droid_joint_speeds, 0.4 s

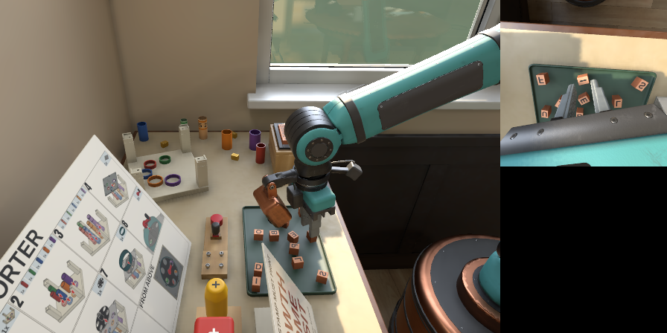R joints -4 9 105 -2 72 -11, 693 42 47, -12 -4 -99, -28 96 0, 27. Camera 871 588 572, -7 -82 -56, -100 6 3

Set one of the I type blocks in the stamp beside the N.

[0.00, 0.01, 0.04, 0.00, -0.05, -0.02, 0.76]
